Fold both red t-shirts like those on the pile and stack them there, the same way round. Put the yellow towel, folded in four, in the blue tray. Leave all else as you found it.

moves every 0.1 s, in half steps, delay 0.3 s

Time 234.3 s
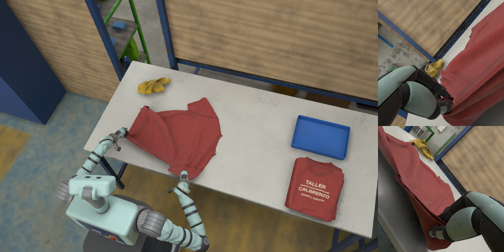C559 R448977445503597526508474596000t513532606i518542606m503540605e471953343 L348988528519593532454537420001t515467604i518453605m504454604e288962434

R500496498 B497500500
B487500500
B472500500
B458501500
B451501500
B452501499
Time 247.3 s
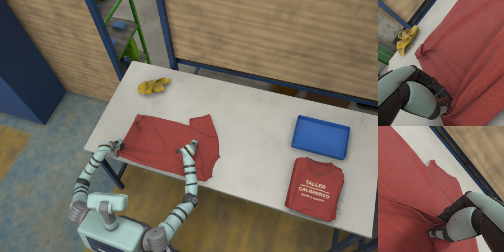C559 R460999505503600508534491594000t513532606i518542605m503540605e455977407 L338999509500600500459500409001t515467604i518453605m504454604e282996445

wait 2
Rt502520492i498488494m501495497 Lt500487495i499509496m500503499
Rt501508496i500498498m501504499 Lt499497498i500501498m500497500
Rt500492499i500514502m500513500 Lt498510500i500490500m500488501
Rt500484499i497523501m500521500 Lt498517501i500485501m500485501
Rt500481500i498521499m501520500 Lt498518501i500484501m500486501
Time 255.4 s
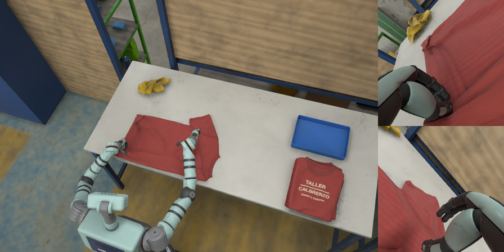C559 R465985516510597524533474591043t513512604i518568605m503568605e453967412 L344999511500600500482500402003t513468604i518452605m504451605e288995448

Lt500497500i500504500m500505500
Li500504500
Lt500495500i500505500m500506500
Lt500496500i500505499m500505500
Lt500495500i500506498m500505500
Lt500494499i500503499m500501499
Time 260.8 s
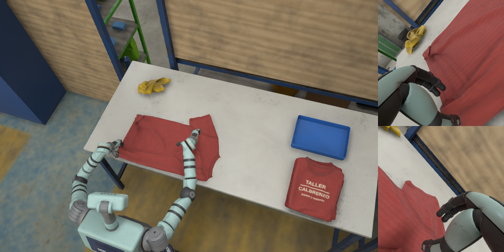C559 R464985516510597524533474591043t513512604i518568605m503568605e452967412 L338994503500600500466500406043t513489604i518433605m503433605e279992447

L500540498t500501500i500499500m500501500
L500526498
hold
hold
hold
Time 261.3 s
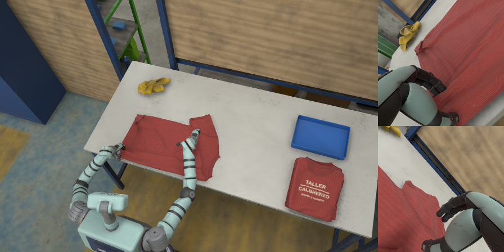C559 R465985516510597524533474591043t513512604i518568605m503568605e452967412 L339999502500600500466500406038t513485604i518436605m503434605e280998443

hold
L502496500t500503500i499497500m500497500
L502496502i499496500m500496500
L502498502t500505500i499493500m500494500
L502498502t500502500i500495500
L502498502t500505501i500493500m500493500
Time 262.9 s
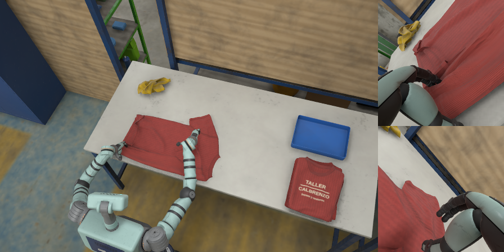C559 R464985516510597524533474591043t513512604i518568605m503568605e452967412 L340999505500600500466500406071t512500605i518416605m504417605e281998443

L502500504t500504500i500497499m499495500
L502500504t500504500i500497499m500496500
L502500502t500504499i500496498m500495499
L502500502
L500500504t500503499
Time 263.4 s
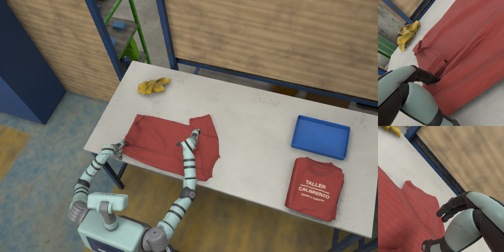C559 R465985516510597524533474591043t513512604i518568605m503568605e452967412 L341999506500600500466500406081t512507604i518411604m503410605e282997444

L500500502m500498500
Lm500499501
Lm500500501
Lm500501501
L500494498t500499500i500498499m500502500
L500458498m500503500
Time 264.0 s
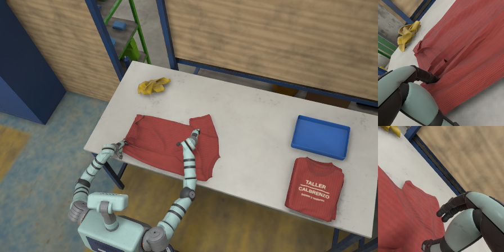C559 R465985516510597524533474591043t513512604i518568605m503568605e452967412 L341999507500600501466501406081t512511603i518410604m504407605e282997444

L500422498500500500500t500497501i500502501m500505500
L498414498504500498500i500502501m500505500
L498424500506500498500t500495501i500503501m500503500
L496438506506498498500t500496501m500501500
L493450510506500496500t500492502i500503501m500501501e511482513
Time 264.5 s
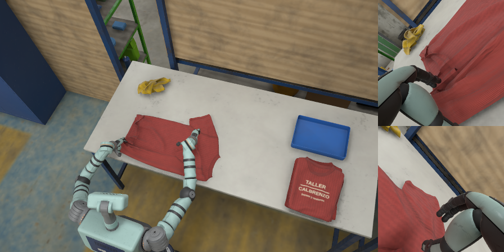C559 R464985516510597524533474591043t513512604i518568605m503568605e452967412 L341995508500600501466501406081t512509603i518412605m504411605e283993448

L493460516508500496500t500497500i500501500m500503500
L491468518508500498500t500496500i500503500m500505500
L491476521508500498500i500502500
L489482523508500496500t500498499i500503499m500505500
L491488519506500498500t500497499i500504498m500505500
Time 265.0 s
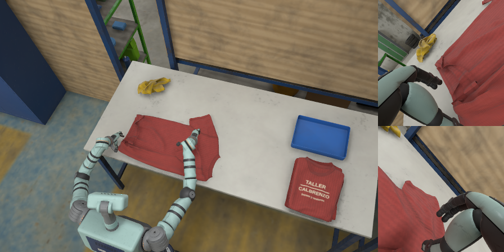C559 R465985516510597524533474591043t513512604i518568605m503568605e452967412 L339981511503600507466508406074t513502605i517416606m504415605e284986452

L493494514504500500500t500498500m500505500
Lt500495500i500496499m500503500
Lt500499500i501500500m500502500
Li500501500
L500496498
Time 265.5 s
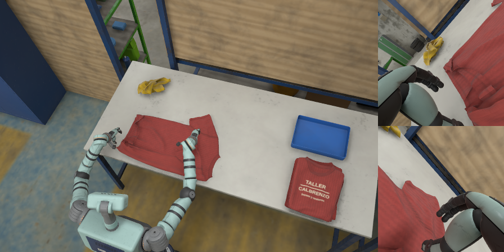C559 R464985516510597524533474591043t513512604i518568605m503568605e452967412 L337978517504599512466513407063t513498604i517423605m504422605e284984453

Lt500501500i500501500
B505500500
B514501500
B524501500
B533501500
L502502504500500500500 B542501500
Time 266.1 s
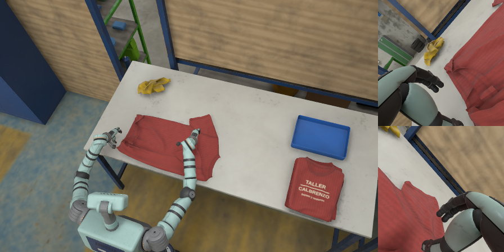C559 R465984517510596525533474591043t513512604i518568605m503568605e453967413 L337977518504599513466514407062t513498604i518424605m504423605e284984454

B548502500
B552502499
B555502499
B556502500
B555502500
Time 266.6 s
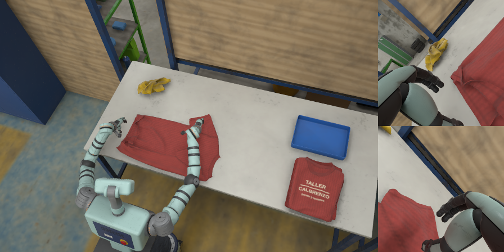C559 R472986538510597524533474591043t513512604i518568605m503568605e458967432 L344978539504599513466513407062t513498604i518423605m504423605e290984472

B552502500
B547502500
B541501499
B533501499
B524501500
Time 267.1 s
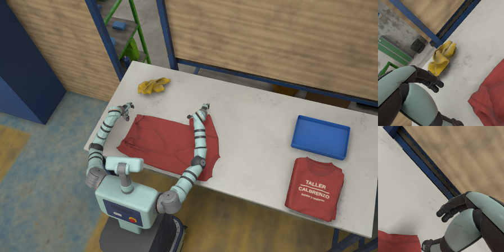C559 R482986570510597524533474591043t513512604i518568605m503568605e470967465 L354978571504599513466513407062t513498604i518423605m504423605e301984506

B514501500
hold
hold
hold
hold
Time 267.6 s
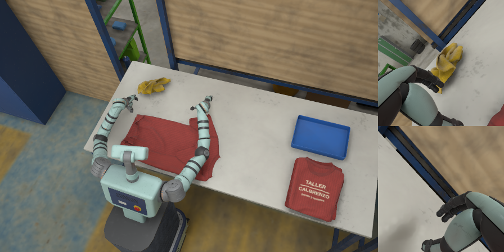C559 R486986580510597524533474591043t513512604i518568605m503568605e474967475 L358978581504599513466513407062t513498604i518423605m504423605e304984517

hold
hold
hold
hold
hold
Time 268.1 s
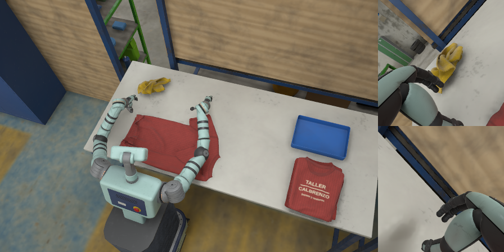C559 R486985580510597524533474591043t513512604i518568605m503568605e473967475 L358978581504599513466513407062t513498604i518423605m504423605e305984517

hold
L502496498
L510494497500502500500e502492504
L529488492502506502500e495474510
L545486487504510502500e487454515
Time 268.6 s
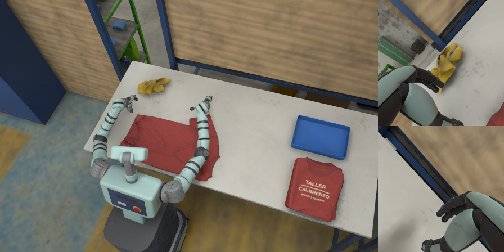C559 R486985580510597524533474591043t513512604i518568605m503568605e473967475 L358978581504599513466514407062t513498604i518423605m504423605e305984517

L553492483502512504500e479438519
L545506483496512504500e475424517
L527520486492506504500e469418510
L503528488488498503500e466418504
L478534493486492501500e466426496
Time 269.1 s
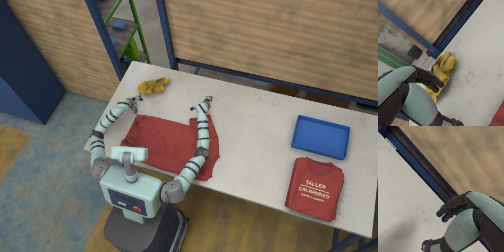C559 R486985580510597524533474591043t513512604i518568605m503568605e473967475 L369978578502599513458512410062t513498604i518423605m504423605e300970520

L466532498486488499500e469438490
L464524500488488499500e477454491
L472514500492492500500e488476495
L488502499e498492500
L498496498500498500500
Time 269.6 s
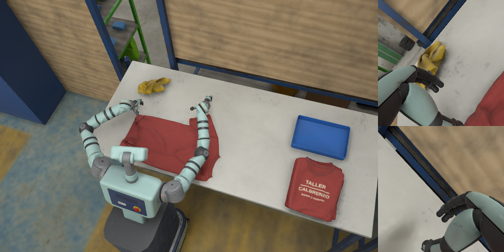C559 R486985580510597524533474591043t513512604i518568605m503568605e473967475 L365986577500600502463502407062t513498604i518423605m504423605e292954519

hold
hold
R499498486496500502500t500499500 L502498496t500499500i500502500m500502500
R500502474490500503500t500498500i500501500m500501500 L502502496t500495500
R500512468484500505500 L502510496t500497500
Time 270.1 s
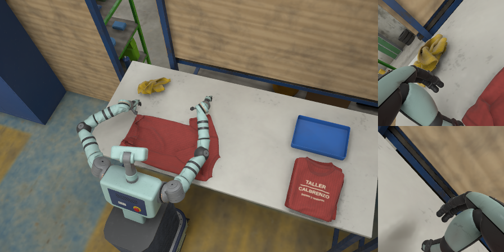C559 R486985580510597524533474591043t513512604i518568605m503568605e473967476 L362987577500600500466500406062t513498604i518423605m504423605e289950518

R500524468480500507500i500502500 L502518496t500497500i500502500
R502540472479500509500i500501500m500501500 L502530496t500492500i500506500m500503500
R503554478479500509500 L502542498500502498500t500496500i500505500m500505500
R503566486484500507500 L500558498
R502568492490500503500 L500566498t500495500i500503500m500502500
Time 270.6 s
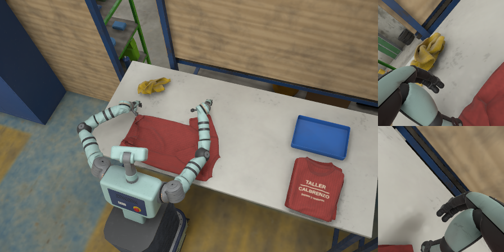C559 R485990573505599511534488593046t513510604i518569605m503569605e474969474 L363991577500600500466500406056t513494604i518426605m504425605e289951518

R502542494494500502500 L500542498t500501500i500501500m500502500
Lt500501500
R498500494 L500496496i500499500
Lt500502500
Rt500499500
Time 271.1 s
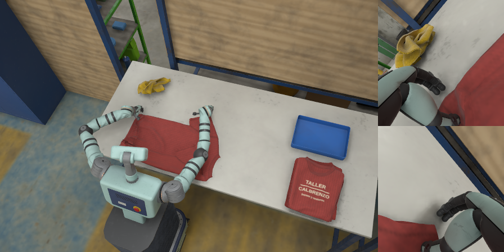C559 R486999571501600500534500594047t513510604i518569605m503569605e472971475 L363999577501600500465500406046t513489604i518431605m504430605e289959518

Rt500498500
hold
Rt500501500i500498500m500498500 Lt500498500i500502500m500502500
Rt500504500i500497500m500499500 L500496496t500495500i500503500m500501500
R498500492t500502500i500498500m500499500 L500496494t500498500i500502500m500501500
Rt500502500 L498498494t500498500i500501500m500501500
R498500492t501507500i500496500m500497500 L498498494t500494500i500504500m500503500
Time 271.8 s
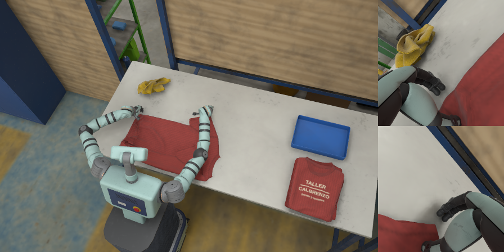C559 R486999570501600499534500594045t512511604i518568605m503568605e472971475 L363999576501600500465500406045t513489604i518432605m504432605e289959518

R498500492t500503500m500496500 L500496494t500496500m500504500
R498500492t500504500i500495500m500495500 L500496494t500499500i500501500m500501500
R498500492i500496500m500495500 L498498494t500494499i500504499m500503499
R498500492i500498500m500499500 L498498494t500497500i500504500m500504500
R500500492t501507499i500495499m500498499 L500496492t500496500i500505500m500505500
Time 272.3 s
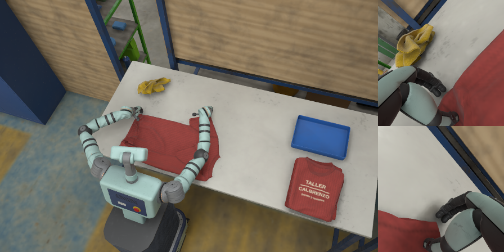C559 R485999569501600499534500594036t512515604i518564605m503565605e472972474 L363999575501600500465500406037t513484604i518436605m504434605e288958518

R500500492t501502501i500496500m500496500 L500496494t500497500i500504500
R498500492t500502501i500496500 L498498494t500497500i500504500m500505500
R498500492t500502501i500497501m500496501 L498498494t500497500i500505500m500505500
Rt500503500i500497500m500496500 L498498494t500497500
R500502492t501501500i500499500m500499500 L500498494t500497500i500504500m500505500
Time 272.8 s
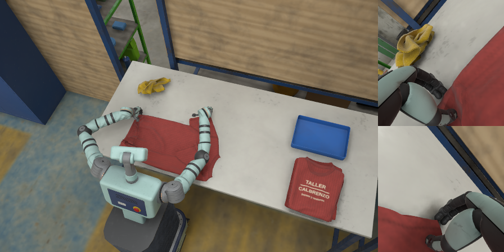C559 R485999568501600499534500594026t512521604i518558605m503560605e473974473 L362999574501600500465500406027t513480604i518441605m504439605e288958517

R498502492t501507498i500495498m500497499 L500498494t500497500i500504500m500505500
R498500492t501512497i500491498m500496499 L498498494t500497500i500505500
R498500492t502513496i499490497m500495498 L498498494t500497500m499504500
R498500492 L498498494t500497500i500505500m499505500
Rt501507498i500495499m500496499 L498498494t500497500
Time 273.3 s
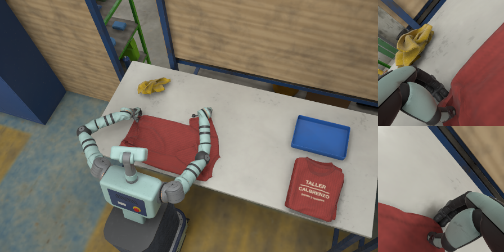C559 R484999567501600499534500594016t512526603i518554604m504556605e474975472 L362999573501600500465500406016t513476604i518447605m504447605e287958517

R498498494 L498498492t499497500i500505500m500505500
R498498492t501505499i500496499 L498498492t499497501i500505500m500505500
R498498492t501506498i500495498m500498500 Lt499497501i500506500m500505500
R498498494t500507498i499494498m500498500 L500498496t500497500i500506499m500506499
Rm500497500 Lt500495500i500507498m500506500
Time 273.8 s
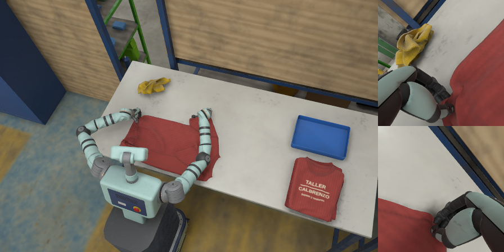C559 R484999565501600500534500594001t514535601i518547604m504550603e475977471 L361999571501600500465500406005t513470604i518453606m503453605e286958516

Lt500494500i500506498m500506500
Rt501507498i500493498 Lt500497499i500503499m501502499
Ri500492497m500498499 Lt501490496i499507497m501504497
Rt501508497 Lt501483494i498513495m501507496
Rm500497499 Lt502479492i498514494m501509496
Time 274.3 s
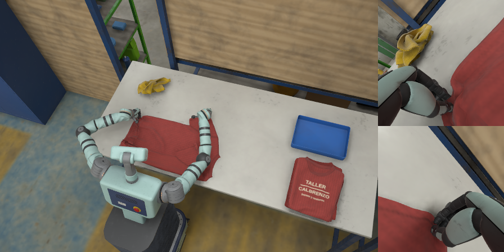C559 R484999565501600500534500594000t513536602i517548604m503548604e475977471 L361999571501600500465500406000t513469606i518457606m503458607e285958516

hold
Lt502480492
Ri499491497
hold
hold
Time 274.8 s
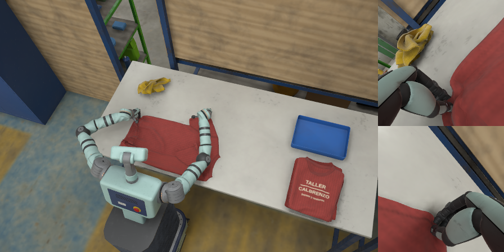C559 R484999565501600500534500594000t514536602i518548604m503547604e475977471 L361999571501600500465500406000t513469605i517458605m504458606e285958516

R502480500504500498500t501509497i500491497 L502482506
R506466504508500496500 L503466518
R507470510508500496500 L504470526
R507482512506500498500 L508484533
R507490516506500498500t501510496i500490497m500498500 L510494541
R509494521506500498500 L511496545
R505496512504500498500 L506496528
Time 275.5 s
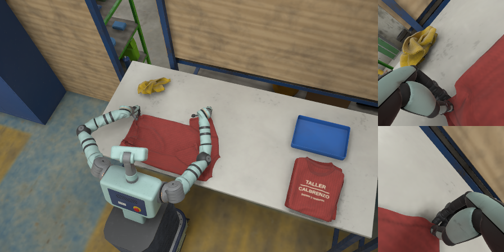C559 R485999567503600504534495594000t514536603i517547605m503546603e476975471 L362999576501600500465500406000t513469605i517458605m504459606e289956518

Rm500498500 L502496508
Rt501511496i498490496
hold
hold
Ri499489496m500498499
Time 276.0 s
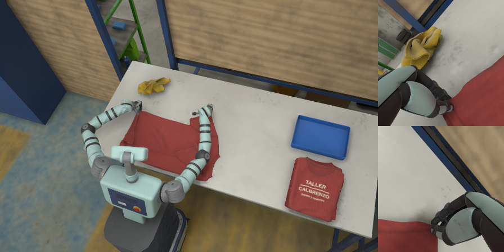C559 R487999571504600508534492594000t514536603i519547605m503545604e474973473 L364999584501600500465500406000t513469605i517458605m504459606e293957520

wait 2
Rt502512495
R500496496
hold
R500496498502500500500 L500496500
R502496502504500498500 L503496510
R504496506506500496500 L505494520
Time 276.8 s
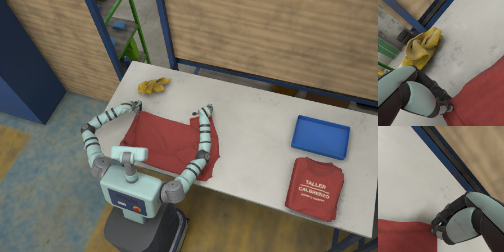C559 R487999571504600508534492594000t513536603i517547605m503544604e474973473 L364999584501600500465500406000t513469605i517458605m504459606e293958520

R505496510508500496500 L506494526
R505494510510500499500 L507496524
L503496512
hold
hold
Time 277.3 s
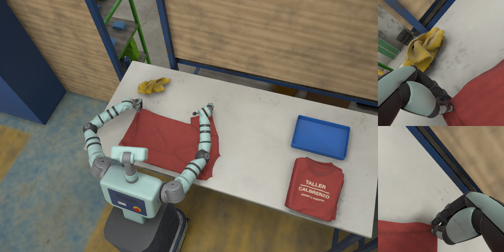C559 R488999574506599513534486593000t513536603i517547605m503544604e474973473 L365999589501600499465500406000t513469605i517458605m504459606e296958521

L500496498
hold
hold
hold
R497472490 L498492496
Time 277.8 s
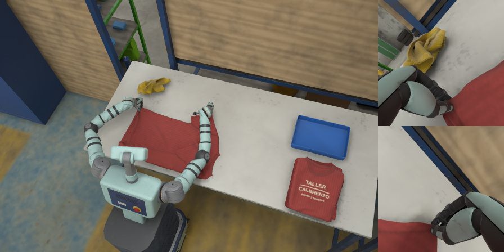C559 R488999574506599514534484593000t513536603i517547605m503544604e474973473 L365999590501600500465500406000t513469605i517458605m504459606e298958522

R495446482 L498486494
R492424471 L497480490
R488412463e520480493 L497476486
R485412455e521480491 L495476486
R483418449 L495476486
R479426441498500500500 L497476486
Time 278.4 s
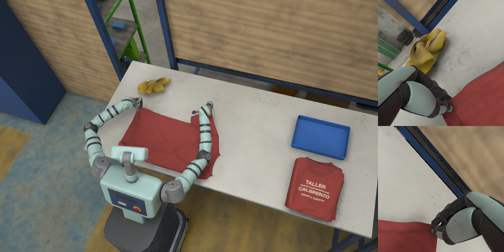C559 R487989571506599515534484593000t513536603i517547605m503544604e477972472 L365998589501600500465500406000t513469605i517458605m504459606e297957522

R476432432 L495478484
R474438424 L495476482
R473444420496500502500 L495476482
R478456433 L495480486
R483472451 L497486490
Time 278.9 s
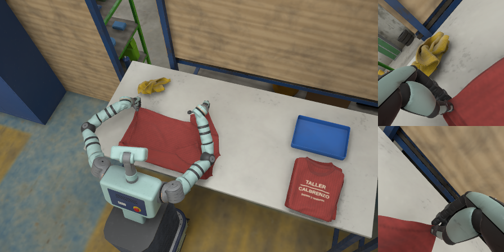C559 R481967555506599515534484593000t513536603i517547605m503544604e484970467 L363991585501600500465500406000t513469605i517458605m504459606e293953520

R490488473 L498492494
R497496490
L500496498
hold
hold
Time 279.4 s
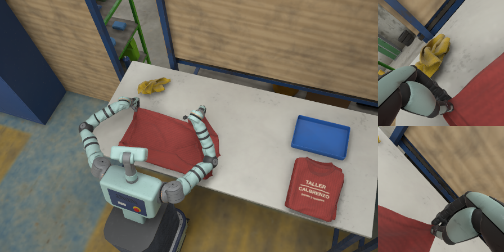C559 R476959542506599514534485593000t513536603i517547605m503544604e486970465 L362988583501600500465500406000t513469605i517458605m504459606e292952520

B498500500
B489500500
B475500500
B461500500
B451499500
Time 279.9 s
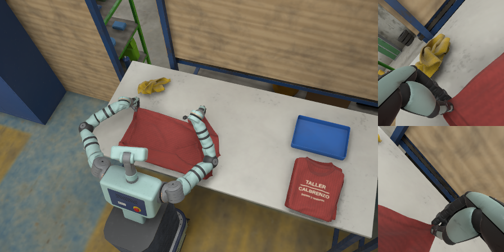C559 R476959542506599513534486593000t513536603i517547605m503544604e486970464 L362988583501600500465500406000t513469605i517458605m504459606e292952519

B446499500
B445499500
R502502504 B451500500
B461500500
B475500500
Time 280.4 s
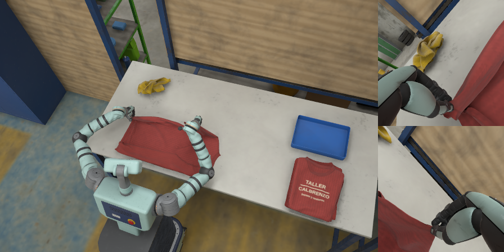C559 R469958520506599513534485593000t513536603i517547605m503544604e479969444 L354987561501600500465500406000t513469605i517458605m504459606e284951498

B490500500
hold
hold
hold
hold
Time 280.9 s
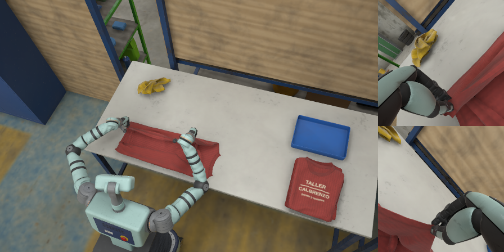C559 R462958503506599513534486593000t513536603i517547605m503544604e473970427 L348988544501600500465500406000t513469605i517458605m504459606e279952482

hold
hold
hold
hold
hold
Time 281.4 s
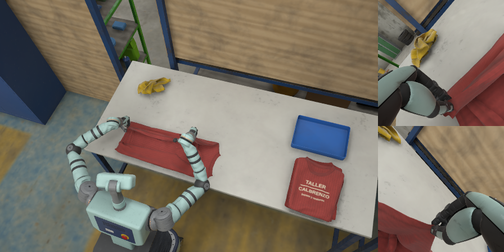C559 R463959504506599513534486593000t513536603i517547605m503544604e473969427 L349988545501600500465500406000t513469605i517458605m504459606e278952482

hold
hold
R491506477498500500500 L498500496
R482518459 L496502496
R475528442496500502500 L494504496
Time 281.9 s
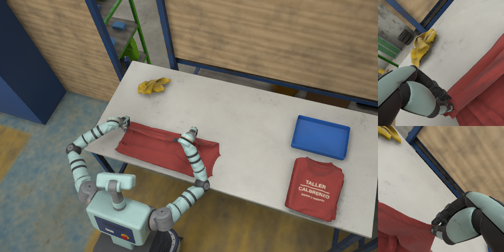C559 R463959504506599513534486593000t513536603i517547605m503544604e473970427 L349988545501600500465500406000t513469605i517458605m504459606e278952482

R472538430494500504500 L494506494
R472548428492500504500 L496510492
R476554432492500504500e519532457 L497510490
R480562439492500504500e513538457 L496512492
R481568443492500504500e509542456 L496514492
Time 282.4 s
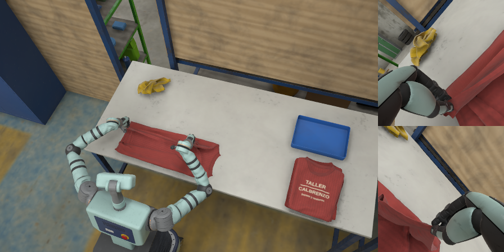C559 R458966493505599510534489593000t513536603i517547605m503544604e477975420 L348990545501600500465500406000t513469605i517458605m504459606e277952481

R483572451492500504500e502548458 L499518490
R486572459492500504500e494552462 L499518490
R490560471492500504500e490544469 L496514494
R493542482 L498510496
R497520490 L498506496
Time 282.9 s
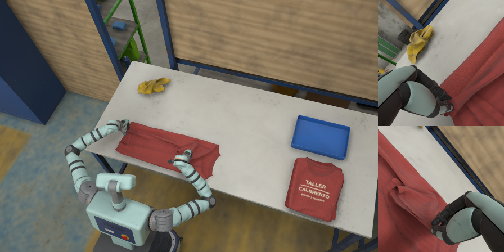C559 R452984477503600504534496594000t513536603i517547605m503544604e481985407 L347995543501600500465500406000t513469605i517458605m504459606e275954480

hold
L500496498
hold
hold
hold
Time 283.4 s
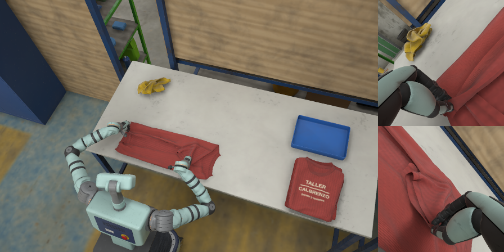C559 R450995472501600500534499594000t513536603i517547605m503543603e480993402 L346998542501600500465500406000t513469605i517458605m504459606e275955480

R498502496 L500500496
R498508494 L500506496
R498510492 L500508498
R498508492 L498508498
hold
R498498498
hold
